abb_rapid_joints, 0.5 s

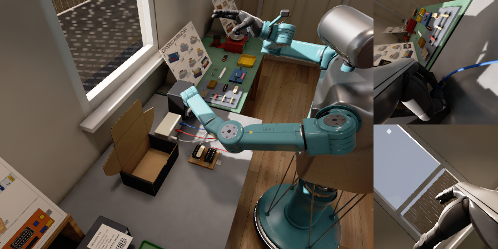R joints 96 11 -56 121 2 -85 146, 522 62 1297, 53 84 12, 82 -54 16, 96, tips 15 -12 123, 21 106 124, 4 106 125. L joints 80 14 -65 56 81 -56 -60, 672 44 811, 31 3 -95, -10 100 0, 1, tips 20 -35 105, 19 -58 108, 7 -45 63. Torso joints 211. Base. Camera 230 875 1619, 35 -64 -69, -88 -47 -2
T_ROB_R: MoveAbsJ [96.2,10.7,-55.8,120.7,2.5,-85.1,145.6], vmax, fine, tool0;
T_ROB_R: g_MoveTo 96.0;
T_ROB_R: Set_thumb [15.0,-12.0,123.1];
T_ROB_R: Set_index [21.2,105.6,124.3];
T_ROB_R: Set_middle [4.0,106.3,125.3];
T_ROB_L: MoveAbsJ [79.9,13.9,-65.5,55.5,81.4,-56.2,-59.9], vmax, fine, tool0;
T_ROB_L: g_MoveTo 1.5;
T_ROB_L: Set_thumb [20.5,-35.0,105.2];
T_ROB_L: Set_index [18.6,-57.6,107.9];
T_ROB_L: Set_middle [6.6,-45.4,63.0];
Set_torso [211.0];
Set_base [0.0,0.0,0.0];

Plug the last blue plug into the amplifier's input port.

T_ROB_R: MoveAbsJ [96.0,10.8,-55.8,120.5,2.5,-84.7,145.6], vmax, fine, tool0;
T_ROB_L: MoveAbsJ [80.9,11.9,-64.7,50.4,82.4,-56.6,-62.8], vmax, fine, tool0;
T_ROB_L: g_MoveTo 0.0;
T_ROB_L: Set_thumb [20.0,-52.4,95.8];
T_ROB_L: Set_index [22.5,-39.3,95.6];
T_ROB_L: Set_middle [6.6,-44.8,63.1];
Set_base [0.2,0.0,0.0];
